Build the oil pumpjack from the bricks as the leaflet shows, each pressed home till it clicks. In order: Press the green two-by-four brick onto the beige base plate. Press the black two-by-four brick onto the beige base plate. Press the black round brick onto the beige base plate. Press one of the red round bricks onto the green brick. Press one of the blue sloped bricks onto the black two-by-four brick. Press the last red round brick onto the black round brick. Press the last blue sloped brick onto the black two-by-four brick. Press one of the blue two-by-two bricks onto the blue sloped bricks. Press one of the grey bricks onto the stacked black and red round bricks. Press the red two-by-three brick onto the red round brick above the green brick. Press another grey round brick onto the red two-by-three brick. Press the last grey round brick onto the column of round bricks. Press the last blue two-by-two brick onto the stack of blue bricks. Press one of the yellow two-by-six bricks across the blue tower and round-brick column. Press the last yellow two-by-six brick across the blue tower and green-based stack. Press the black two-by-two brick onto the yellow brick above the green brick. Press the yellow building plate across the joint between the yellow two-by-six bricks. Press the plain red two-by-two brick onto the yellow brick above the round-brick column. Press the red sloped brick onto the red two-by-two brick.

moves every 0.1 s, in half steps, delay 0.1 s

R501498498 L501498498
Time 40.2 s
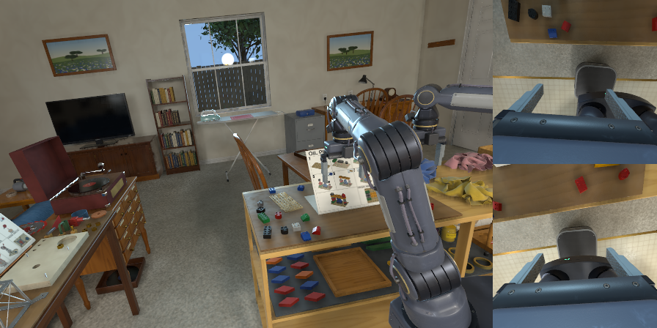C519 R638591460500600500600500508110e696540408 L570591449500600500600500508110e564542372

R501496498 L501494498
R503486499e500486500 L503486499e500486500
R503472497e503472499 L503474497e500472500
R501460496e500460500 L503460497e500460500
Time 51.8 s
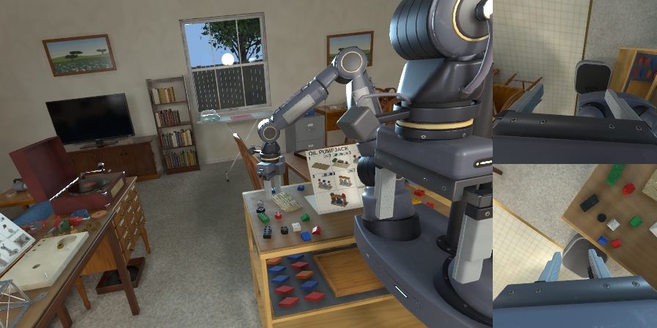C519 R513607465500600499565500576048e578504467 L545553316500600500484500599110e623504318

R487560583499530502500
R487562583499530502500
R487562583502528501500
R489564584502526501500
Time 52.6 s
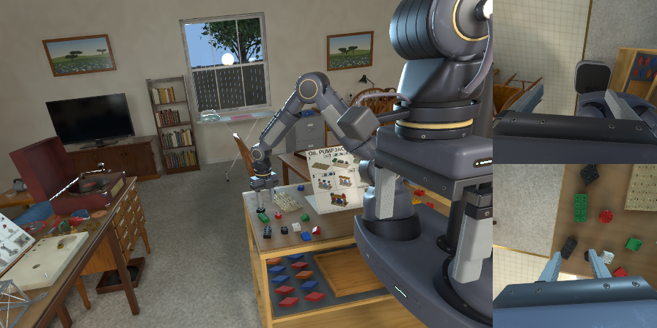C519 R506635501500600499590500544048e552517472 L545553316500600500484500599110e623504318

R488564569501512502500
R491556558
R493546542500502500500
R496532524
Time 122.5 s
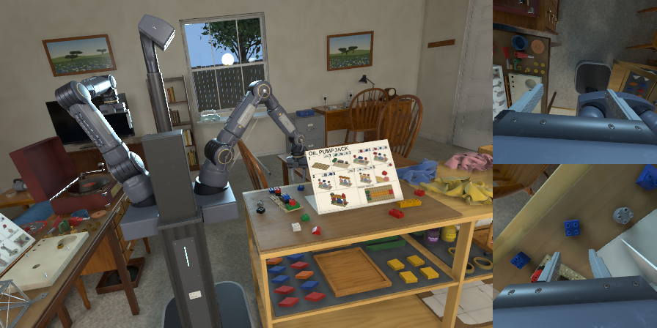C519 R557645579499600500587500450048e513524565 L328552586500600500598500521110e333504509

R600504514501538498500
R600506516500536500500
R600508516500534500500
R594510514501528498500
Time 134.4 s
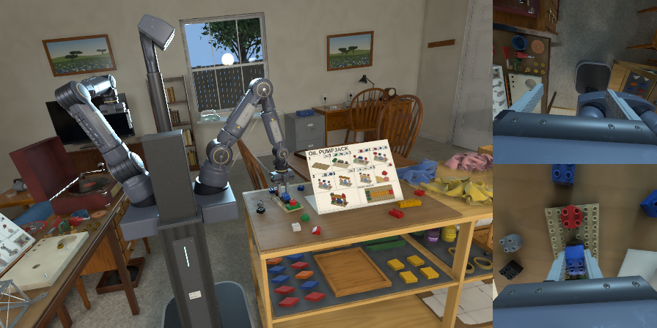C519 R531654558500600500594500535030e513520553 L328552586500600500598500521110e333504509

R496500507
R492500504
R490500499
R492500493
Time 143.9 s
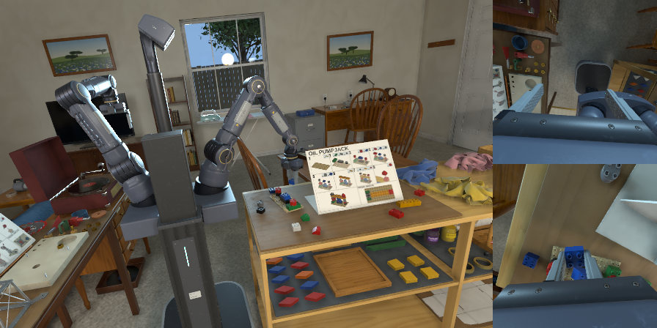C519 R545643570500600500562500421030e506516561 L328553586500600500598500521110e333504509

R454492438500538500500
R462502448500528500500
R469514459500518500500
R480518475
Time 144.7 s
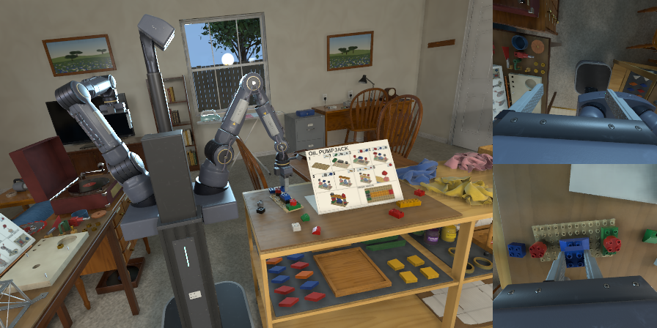C519 R533645554500600500535500406030e504513556 L328553586500600500598500521110e333504509

R500508500500502500500
R500518500
R500518500
R501514498
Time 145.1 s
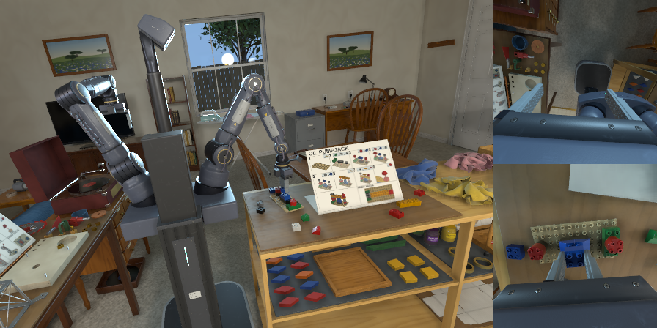C519 R533647554500600500534500406030e505515557 L328553586500600500598500521110e333504509

R499512497
R498510499
R500510500
R500512500
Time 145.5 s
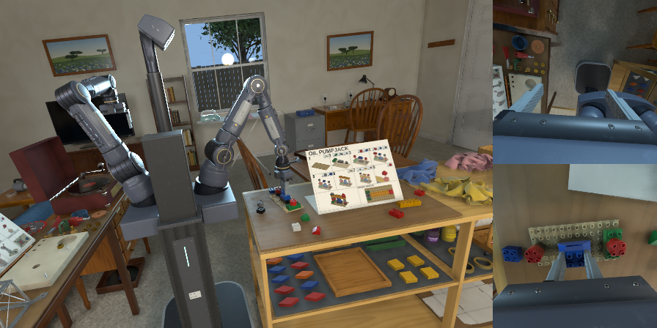C519 R533649554500600500534500406030e508517558 L328552586500600500598500521110e333504509

R500518500
R500524500
R500526500
hold
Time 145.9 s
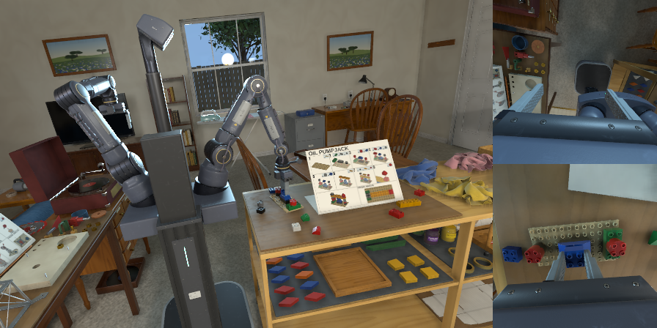C519 R533649554501600500534500406031e508517558 L328553586500600500598500521110e333504509

hold
R500512500
R500502500
R500500500
R502500501
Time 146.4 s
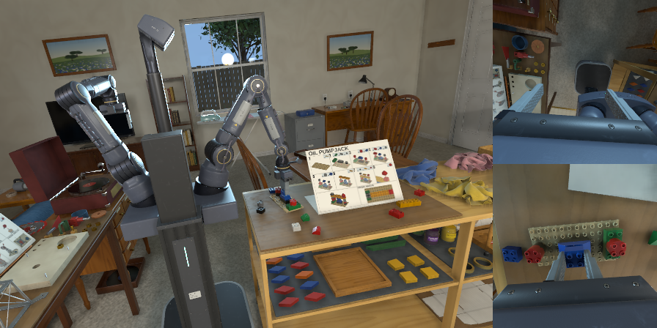C519 R533649554500600500534500406030e508517558 L328553586500600500598500521110e333504509

hold
R498498499
hold
R496500499
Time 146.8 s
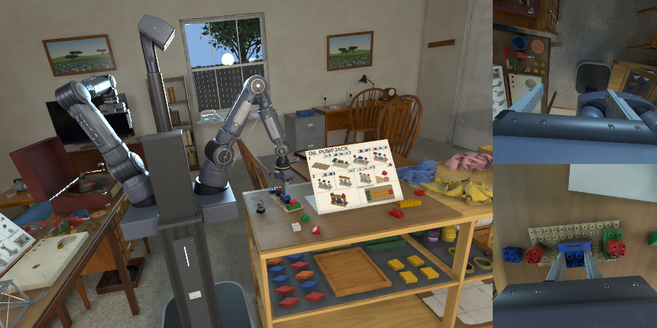C519 R533650555500600500534500406030e508517558 L328552586500600500598500521110e333504509

R497500497
R497500495
R501500496
R503500497
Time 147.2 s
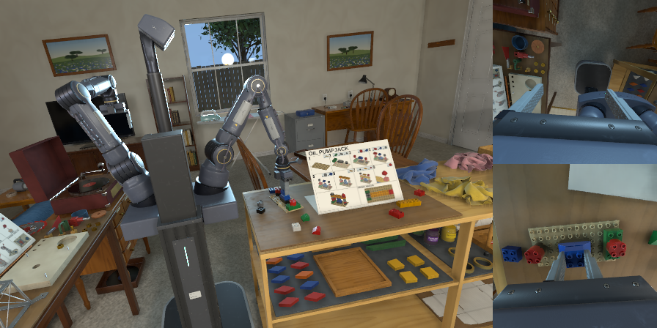C519 R533650554500600500534500406030e508517558 L328552586500600500598500521110e333504509

R504500499
R503500503
R499500504
R497500503
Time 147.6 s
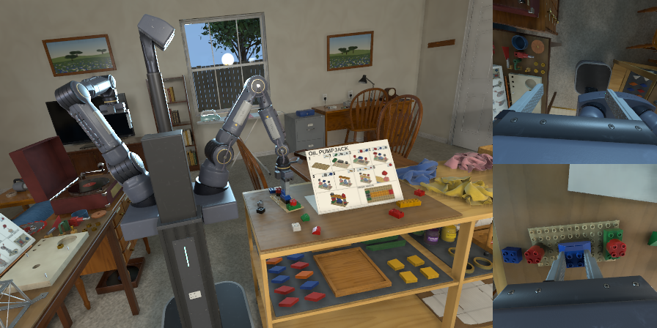C519 R533650555500600500534500406030e508517558 L328552586500600500598500521110e333504509

R494500500
R492500498
R497500497
R501502496
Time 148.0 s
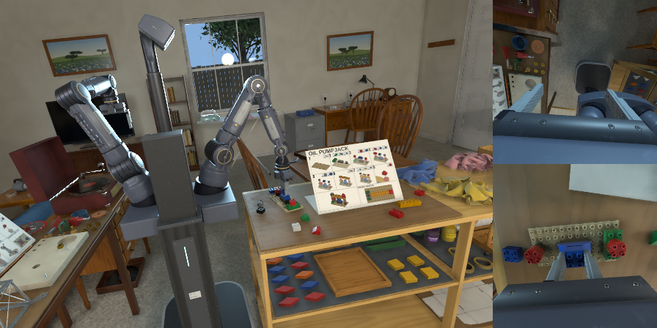C519 R532650555501600500534500406030e508517558 L328552586500600500598500521110e333504509

R503506497
R503510497
R503516497
R501520496
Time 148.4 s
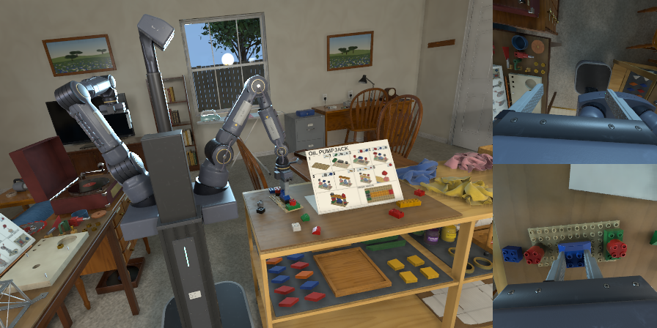C519 R532650555500600501534500406030e509517558 L328553586500600500598500521110e333504509

hold
hold
R501508498500500500518
R498502499
R498500499
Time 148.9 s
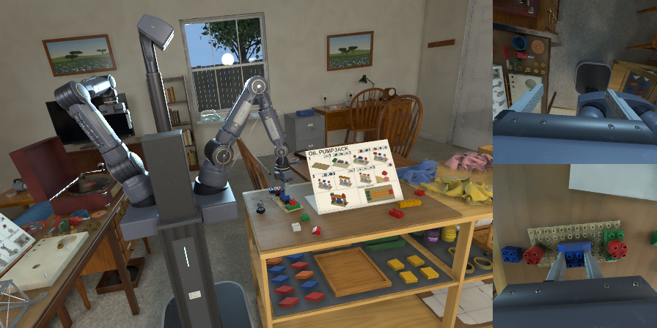C519 R532650555500600500534500406030e509518558 L328553586500600500598500521110e333504509

hold
R501498498
hold
hold
hold
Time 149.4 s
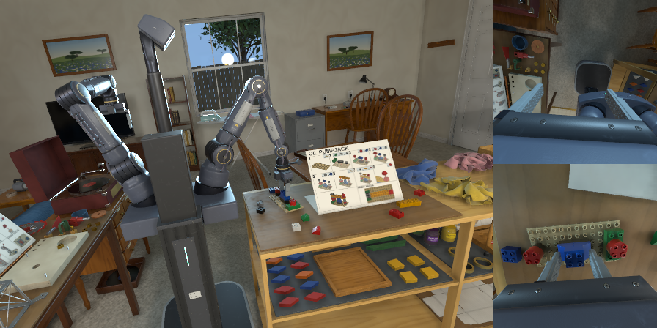C519 R532650555500600500534500406048e509517558 L328552586500600500598500521110e333504509

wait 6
R501488498
R501474503
R517466520
R536466538
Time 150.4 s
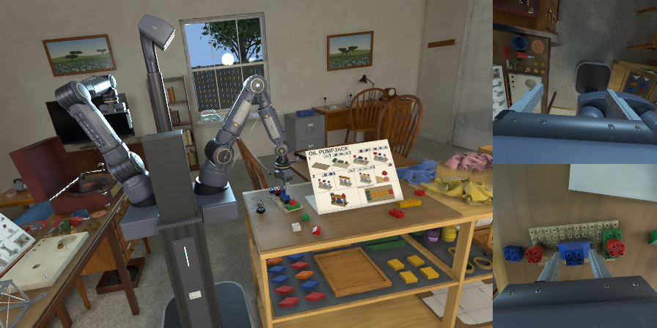C519 R533648555500600500534500406048e507516557 L328552586500600500598500521110e333504509

R555482553498494506500
R566500556497490510500
R576512553495486511500
R576516546494484513500
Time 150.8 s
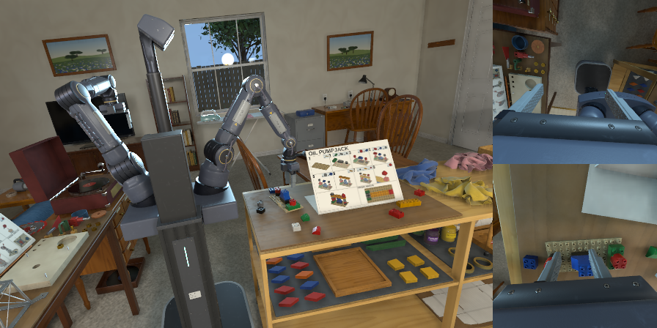C519 R543644565496600499538500407048e507517563 L328553586500600500598500521110e333504509

R577516541494484513500
R579518535494484513500
R581518529492484512500
R585518524492484512500
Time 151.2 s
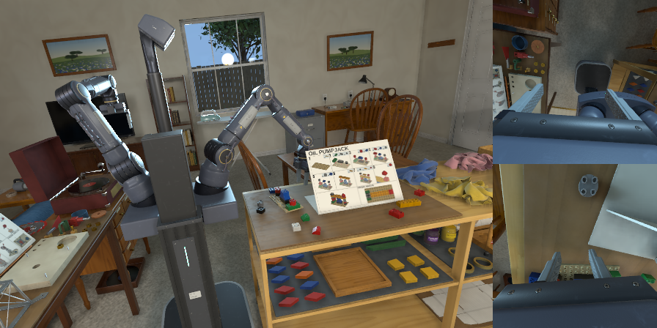C519 R560648574487599493548500412048e517530571 L328552586500600500598500521110e333504509

R585514518493486510500
R581510515495488509500
R570508509
R555506505500496500500
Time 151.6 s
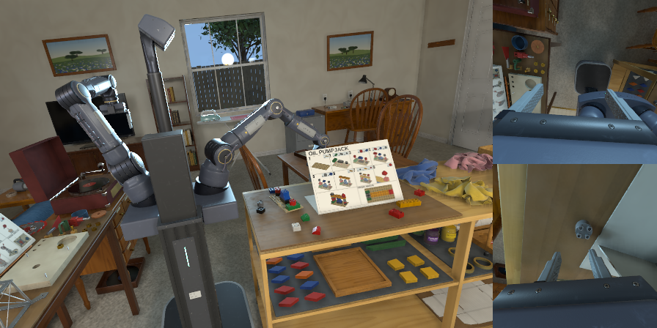C519 R578651579479597486557500418048e528548575 L328552586500600500598500521110e333504509

R535504501
R518506497
R506504495500500500500
hold
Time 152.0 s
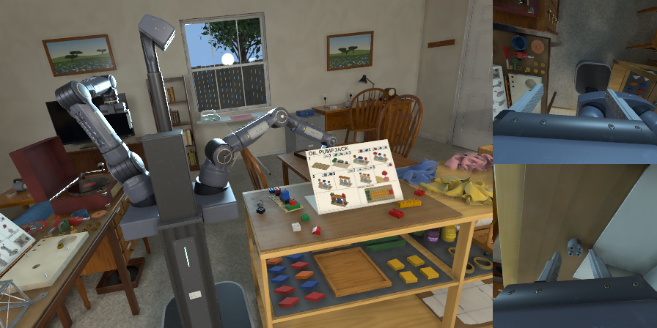C519 R586653579479597485559500419048e532557574 L328552586500600500598500521110e333504509

hold
hold
R495516496
R489534495
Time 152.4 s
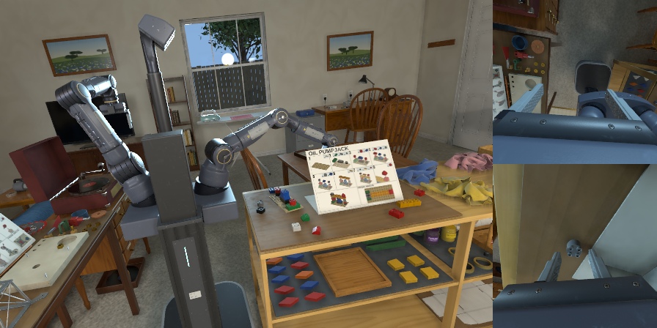C519 R586653579479597485559500419048e532558574 L328553586500600500598500521110e333504509

R489538495
R493524496501500498460
R495512496501500498460
R497506497500500500460
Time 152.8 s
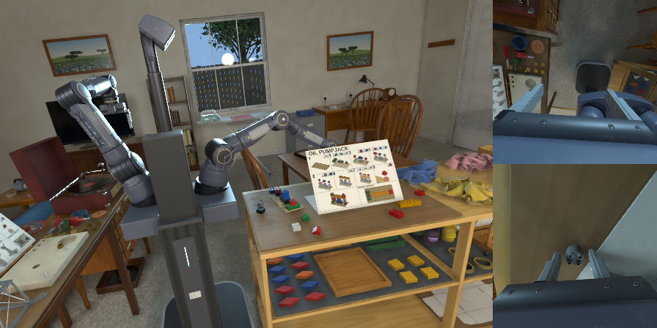C519 R585660578479597485559500419048e533560574 L328552586500600500598500521110e333504509

hold
hold
R498498499500500500461
hold
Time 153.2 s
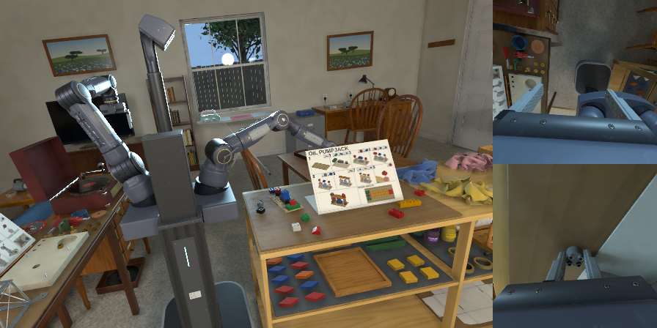C519 R585661578479597485559500419030e533561575 L328552586500600500598500521110e333504509

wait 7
R499496497
hold
hold
hold
R500486500
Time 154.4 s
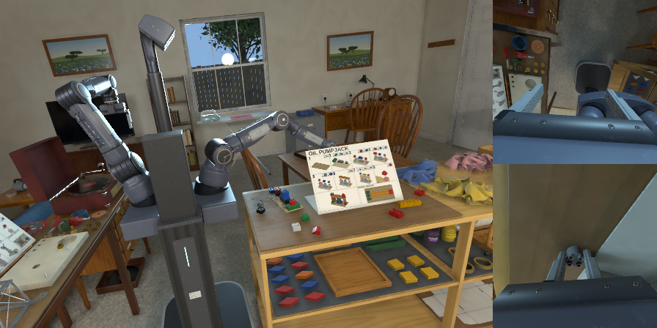C519 R585661578479597485559500419030e533561575 L328553586500600500598500521110e333504509

R501470503
R492448504
R474436502
R444440497
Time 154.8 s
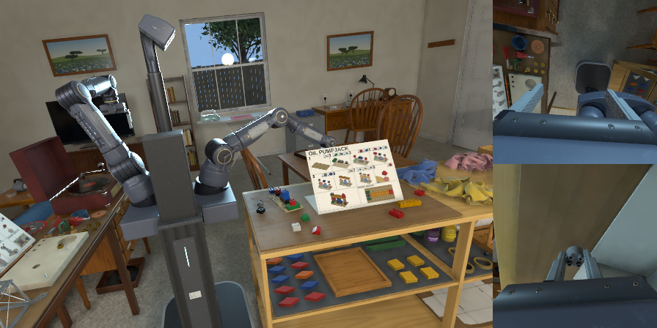C519 R584653579479597485559500419030e531557574 L329552586500600500598500521110e333504509

R419456492
R407466490
R401470488
R401472488
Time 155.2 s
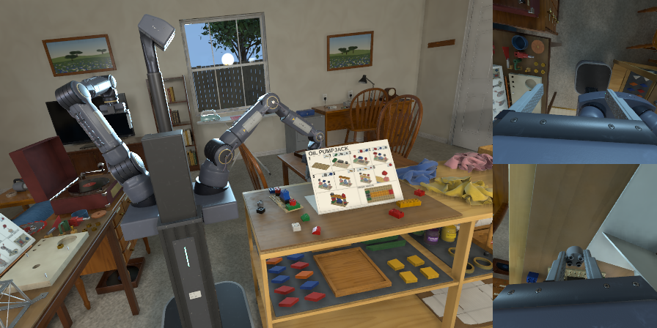C519 R567644578479597485559500419030e522539574 L328553586500600500598500521110e333504509

R402476486499502502500
R399478488
R401482488
R405486487
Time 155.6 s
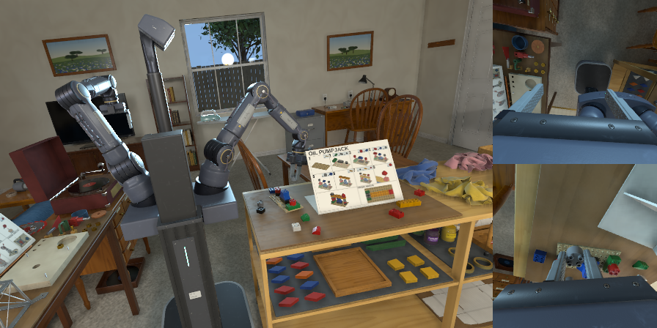C519 R546640575479597485558500419030e511524571 L328553586500600500598500521110e333504509

R410492487
R428504490
R445512494500500500500
R470514497
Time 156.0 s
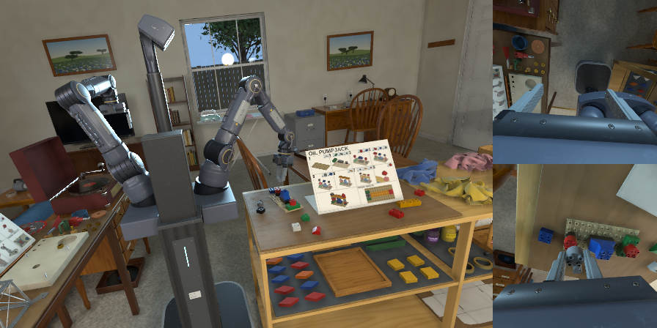C519 R528640573479597485558500419030e503516567 L328553586500600500598500521110e333504509

R486512498
R496508499
hold
hold
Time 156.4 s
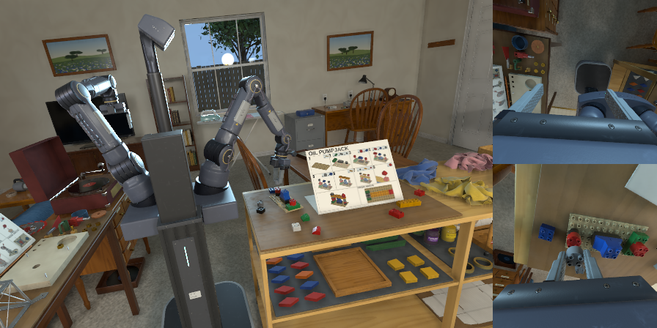C519 R526642573479597485558500418030e503517568 L328553586500600500598500521110e333504509

hold
R497516497500502500500
R496532499
R496532499
R498518499
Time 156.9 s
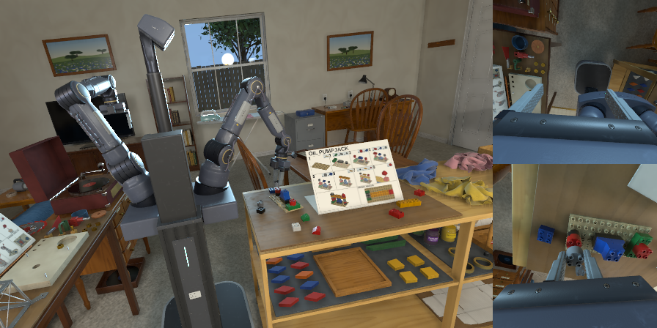C519 R525645573478596485557500418030e505519570 L328553586500600500598500521110e333504509

R499510497
R499510497
R501510498
R501510498
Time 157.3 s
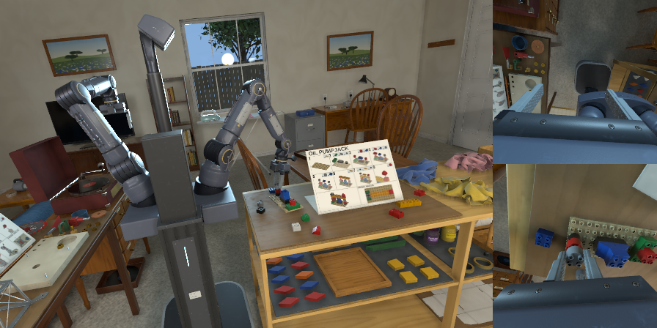C519 R525649573479596485557500418030e507521571 L328553586500600500598500521110e333504509

R501518498
R501524498
R499518497
hold
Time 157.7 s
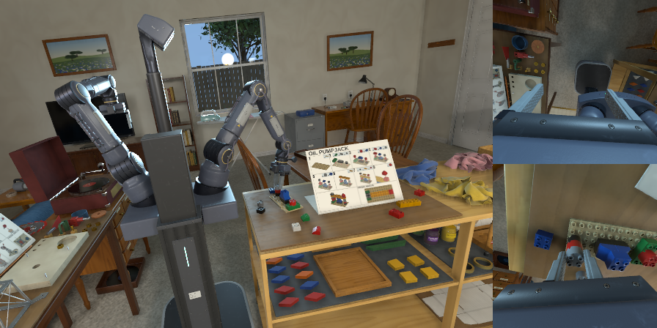C519 R525650573478596485557500418030e508522572 L328553586500600500598500521110e333504509

hold
R499510497500500500518
R499502497
R499500497
hold
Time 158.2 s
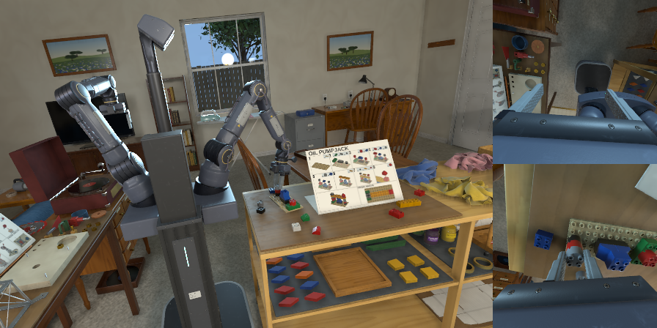C519 R525650573478596485557500418031e508522572 L328553586500600500598500521110e333504509

hold
hold
hold
hold
R499486497
